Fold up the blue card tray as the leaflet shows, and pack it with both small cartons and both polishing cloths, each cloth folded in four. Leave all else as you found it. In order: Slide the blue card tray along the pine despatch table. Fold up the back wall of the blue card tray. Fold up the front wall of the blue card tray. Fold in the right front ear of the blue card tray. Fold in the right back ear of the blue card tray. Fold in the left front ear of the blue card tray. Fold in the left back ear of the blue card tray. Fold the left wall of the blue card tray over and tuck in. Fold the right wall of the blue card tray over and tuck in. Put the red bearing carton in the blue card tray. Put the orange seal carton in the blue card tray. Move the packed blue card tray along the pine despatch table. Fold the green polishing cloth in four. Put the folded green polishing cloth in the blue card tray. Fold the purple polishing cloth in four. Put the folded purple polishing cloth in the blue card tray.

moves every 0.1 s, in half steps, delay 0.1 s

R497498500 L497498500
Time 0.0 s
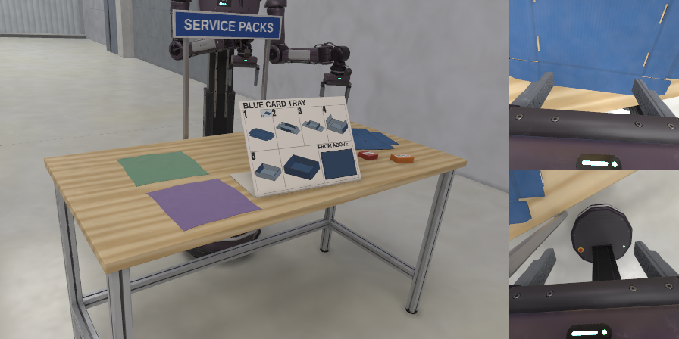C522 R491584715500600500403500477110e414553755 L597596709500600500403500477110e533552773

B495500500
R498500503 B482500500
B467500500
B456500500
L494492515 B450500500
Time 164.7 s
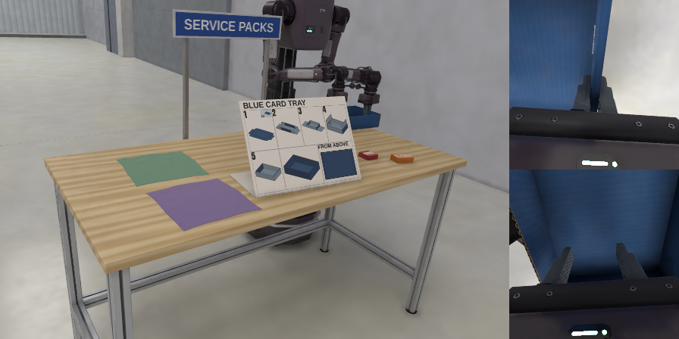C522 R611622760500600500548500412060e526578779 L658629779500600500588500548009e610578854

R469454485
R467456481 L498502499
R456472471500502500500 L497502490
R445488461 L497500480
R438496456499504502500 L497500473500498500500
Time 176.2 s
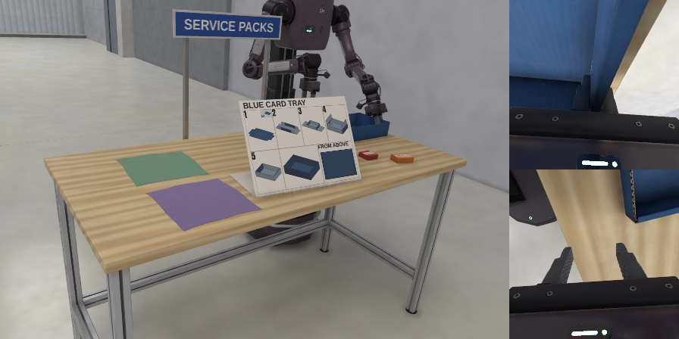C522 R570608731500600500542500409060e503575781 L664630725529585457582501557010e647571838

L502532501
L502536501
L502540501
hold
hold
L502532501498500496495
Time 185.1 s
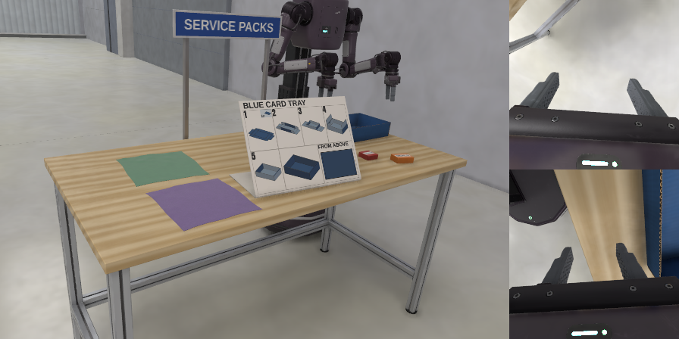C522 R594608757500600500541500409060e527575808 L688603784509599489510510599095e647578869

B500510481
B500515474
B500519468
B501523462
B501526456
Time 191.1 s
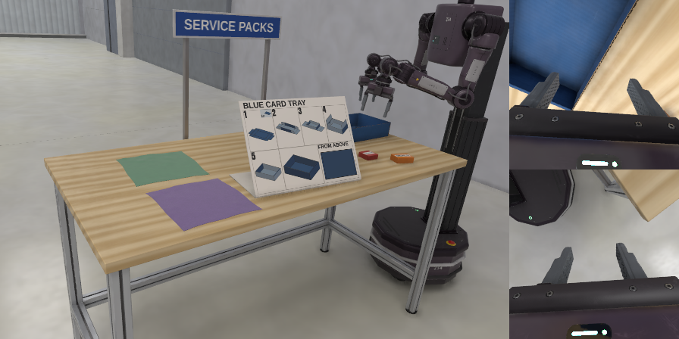C522 R660608793500600500400500506060e736575830 L641603698485599497583511445095e735578696

hold
hold
hold
hold
hold
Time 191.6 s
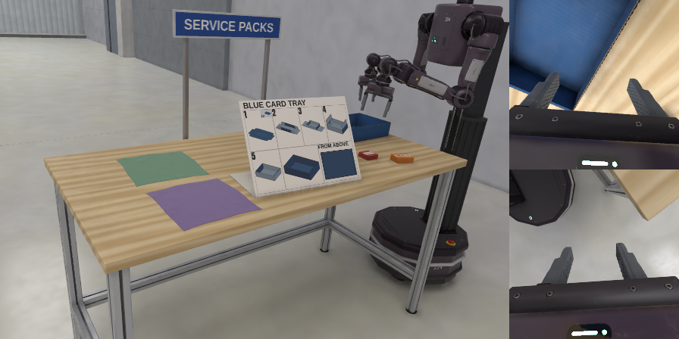C522 R660608794500600500400500506060e736575830 L641603698485599497583511445095e735578696

hold
L499502487500492500503
L497504473501484498500
L497506466502482497500
L496508465504480498497
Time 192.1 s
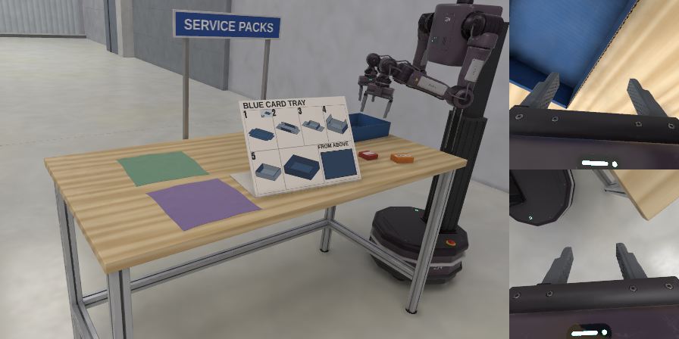C522 R660608794500600500400500506060e736575830 L640604694487599497587510452095e734577695

L494508464503478500500
L495506462501476498492
L496506458501476498500
L494508457502474497500
L494510454502472497500
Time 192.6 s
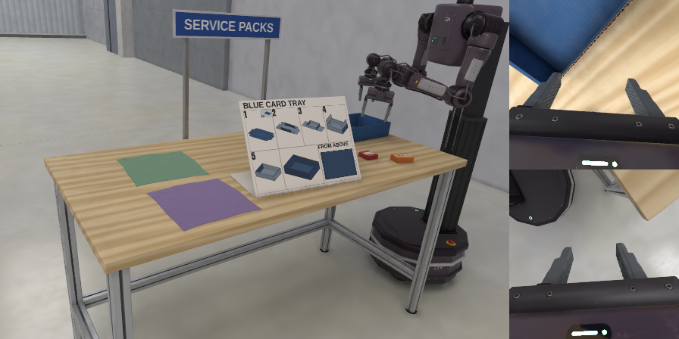C522 R660608794500600500400500506060e736575830 L638607682490599497597509476090e730577693

L493510451501470498500
L493510451501470498500
L492508453502472497496
L493510451502472497500
L493510451502470497495
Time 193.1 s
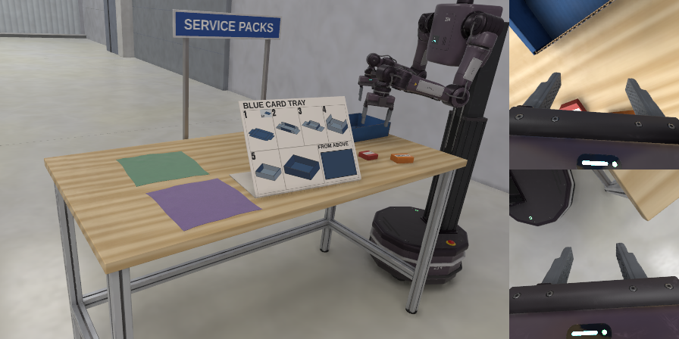C522 R660608794500600500400500506060e736575830 L635610670494600497600506501090e726576690

L492510450504470498505
L492510450503470500500
L493510451501470498500
L495510452502470497497
L492508453502470497500
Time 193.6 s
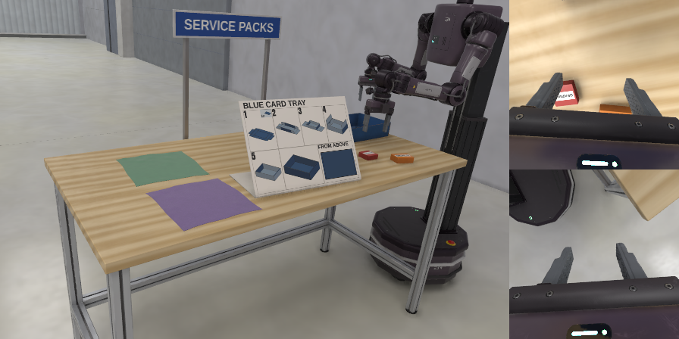C522 R660608794500600500400500506060e736575830 L633613656497600498595503530085e720573686

L490510451502472497506
L489512453501476498500
L486514454501482498500
L480516456500490500500
L477520459
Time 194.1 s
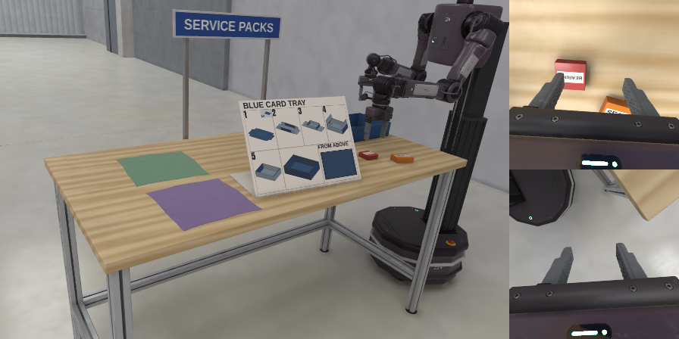C522 R660608794500600500400500506060e736575830 L629617642500600500586500551081e712569681

L478524462
L480526469
L487528481
L495530489
L500518497
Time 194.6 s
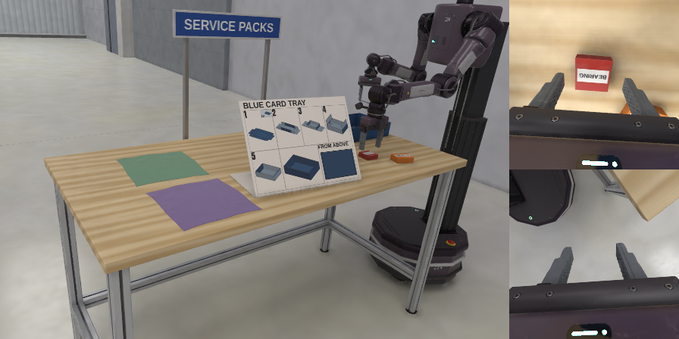C522 R660608794500600500400500506060e736575830 L623625634500600500586500551081e704563676

hold
hold
hold
hold
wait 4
L502504504
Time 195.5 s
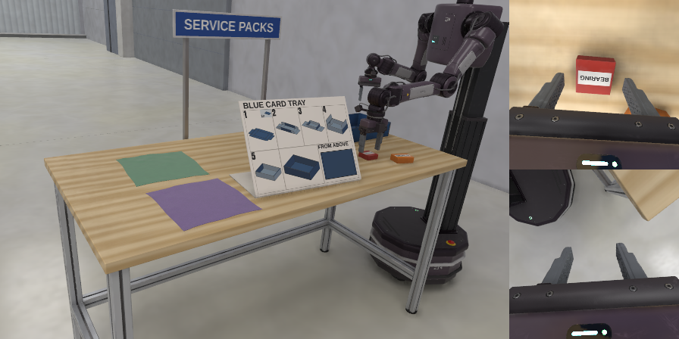C522 R660608794500600500400500506060e736575830 L623627634500600500586500551081e703563676

L502512504
L502518501
L503518500
L504518501
L503514502
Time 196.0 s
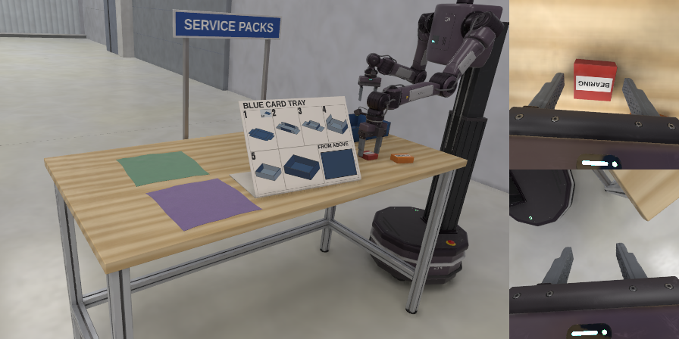C522 R660608794500600500400500506060e736575830 L623632634500600500586500551081e703562676

L502506501
L502500501
hold
L503498502500500500495
hold
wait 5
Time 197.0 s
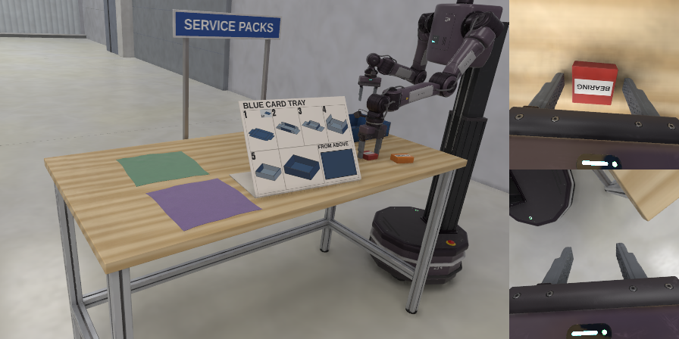C522 R660608794500600500400500506060e736575830 L623633634500600500586500551081e702562676

hold
L502498501500500500495
hold
L502496501500500500495
hold
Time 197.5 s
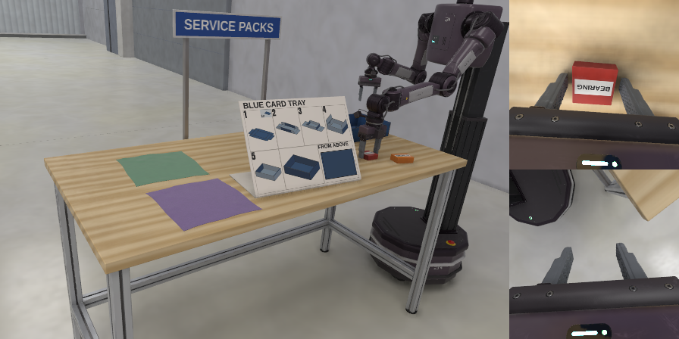C522 R660608794500600500400500506060e736575830 L623633634500600500586500551071e702562676

L502498501500500500495
hold
L502498501499500502495
hold
L503498502500500500495
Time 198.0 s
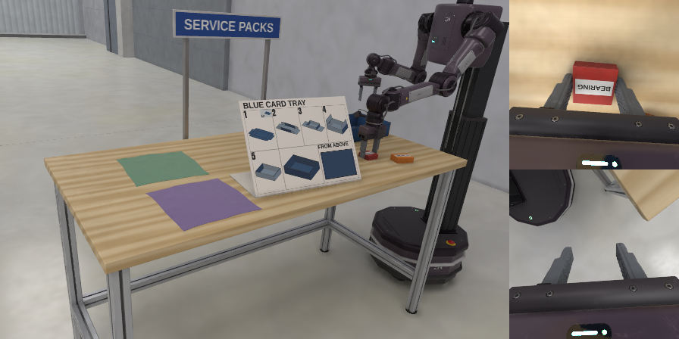C522 R660608794500600500400500506060e736575830 L623633634500600500586500551056e702562676

hold
L503498502500500500495
hold
hold
L503480507
L504460512
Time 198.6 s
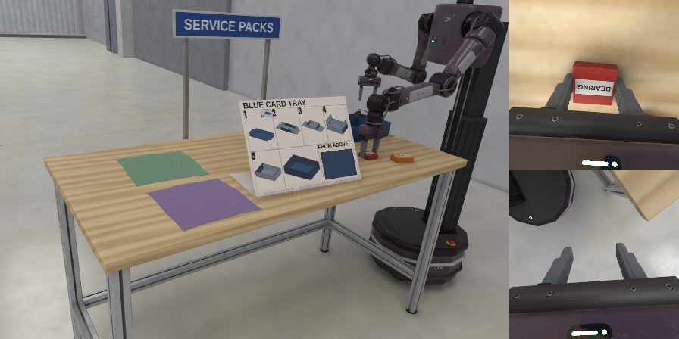C522 R660608794500600500400500506060e736575830 L623633634500600500586500551055e703562676

L504450518
L505450523
L504454532
L503460541
L506464551500498500500
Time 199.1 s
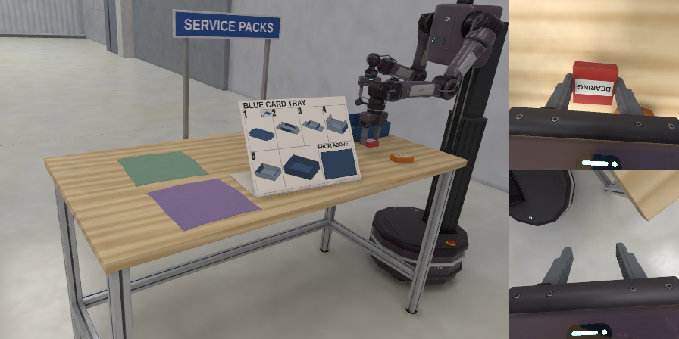C522 R660608794500600500400500506060e736575830 L624620641500600500586501551055e706565679

L505464555
L504464560
L505464562501498498500
L504472567
L500480569500498500500
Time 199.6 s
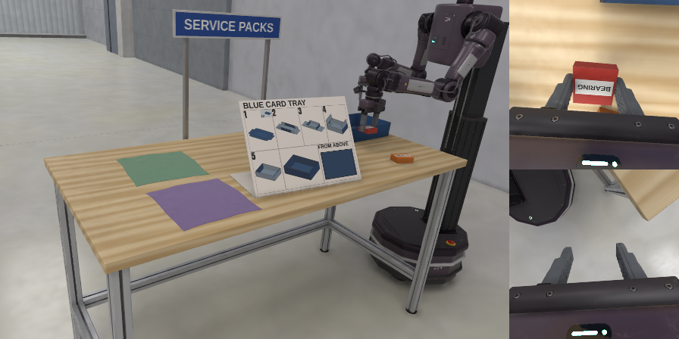C522 R660608794500600500400500506060e736575830 L625611659500600500585500553055e711569684

L499488573500498500500
L498494572500496500500
L497498569
L497498567502498501500e495498511
L498498565502496501500e493498510
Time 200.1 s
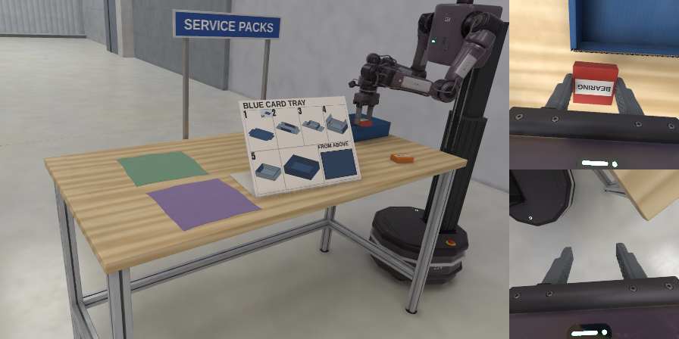C522 R660608794500600500400500506060e736575830 L624609677500600500584500555055e712570688

L499498560e492498514
L498502555500498500500e493498517
L498508548500498500500
L498518538
L499522529
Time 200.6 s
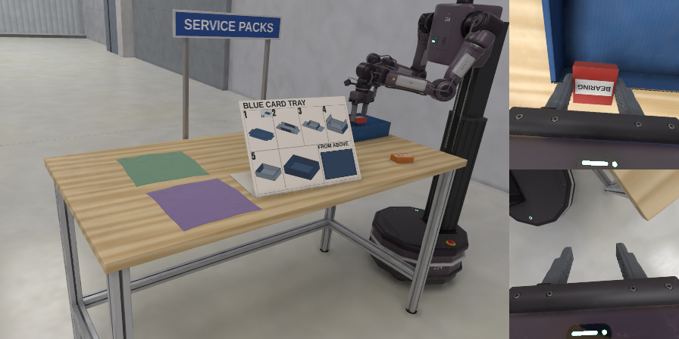C522 R660608794500600500400500506060e736574830 L623611692500600500582500557055e712570692

L501514516
L502502504
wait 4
L501498498
hold
hold
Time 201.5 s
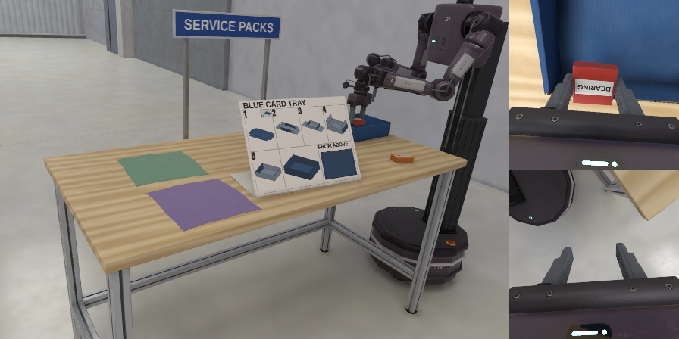C522 R660608794500600500400500506060e736574830 L622614695500600500582500557055e712570694

L503498500
hold
L503500500
L503508500
L503520500
L503528500
L503532500
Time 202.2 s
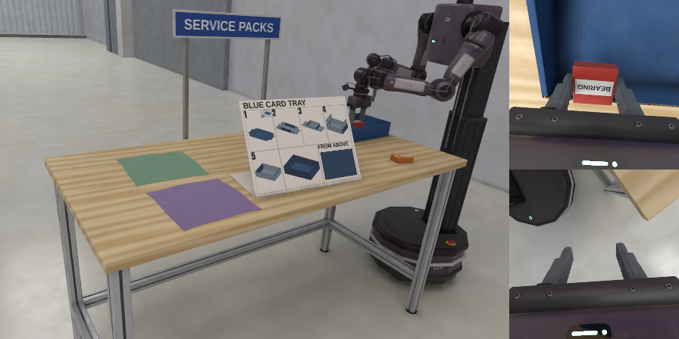C522 R660608794500600500400500506060e736574830 L622618695500600500582500557055e712571695

L503536500
L503538500
L503536500
L503534500
L501530498
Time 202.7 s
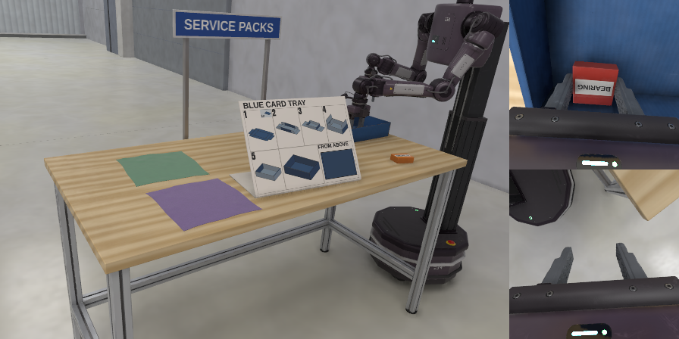C522 R660608794500600500400500506060e736574830 L623628694500600500582500557055e713571696

L500524500500500500517
L502510501
hold
hold
hold
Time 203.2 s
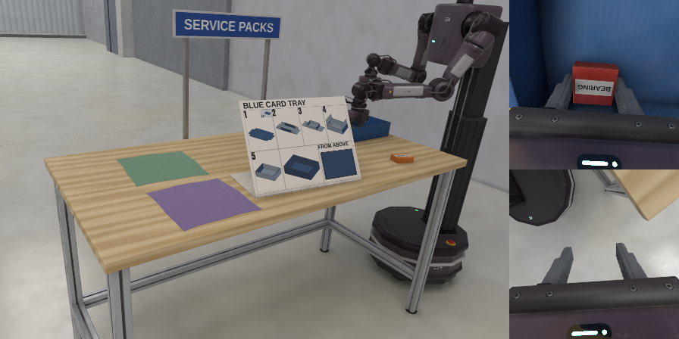C522 R660608794500600500400500506060e736574830 L622632695500600500582500557059e712571698

hold
hold
hold
L501480498
L501460498
L503450500
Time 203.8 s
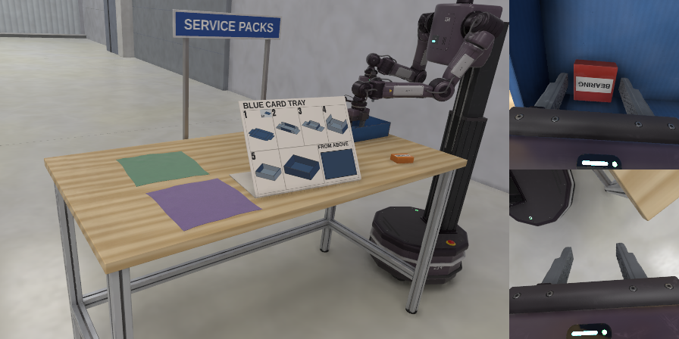C522 R660608794500600500400500506060e736574830 L622630694500600500582500557072e712571697

L503446500
L501442498
L501440498500500500505
L508448489500502500500
L517460476500504500507
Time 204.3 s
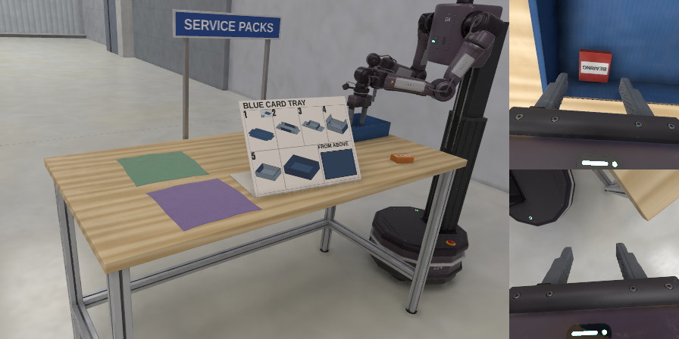C522 R660608794500600500400500506060e736574830 L623614694500600500582500557072e712571694

L529478456500506500500
L536490439500506500512
L539496432501508498500
L538496433500508500504
L538500433500510500500
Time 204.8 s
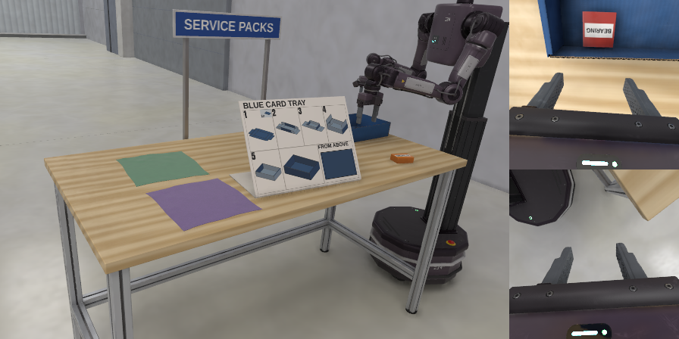C522 R660608794500600500400500506060e736574830 L631610679500600500586500551087e718573689

L538504433500510500503
L538506433500510500500
L539510432498512499504
L537510431498512499500
L536510432500512500503
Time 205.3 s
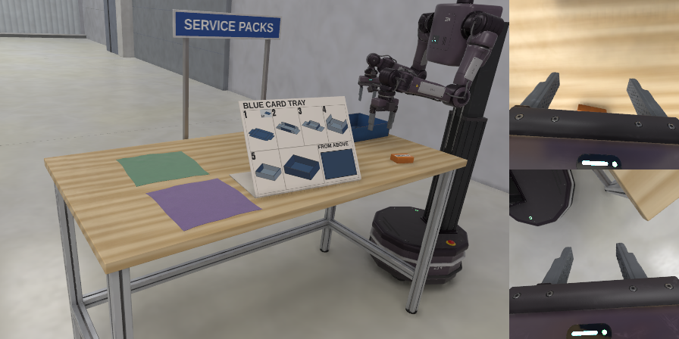C522 R660608794500600500400500506060e736574830 L642612658500600500591500541095e726575687

L535510434500512500500
L536510435500512500503e510500485
L535508437499510502500
L532510442497510500500
L529516449498508499500
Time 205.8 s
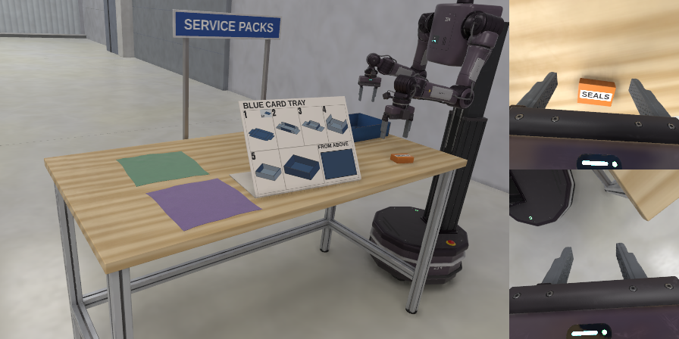C522 R660608794500600500400500506060e736574830 L650615642500600500595500532101e728575685

L526522453500504500500
L522530459500502500500
L518534468500502500504
L512536479
L507534490
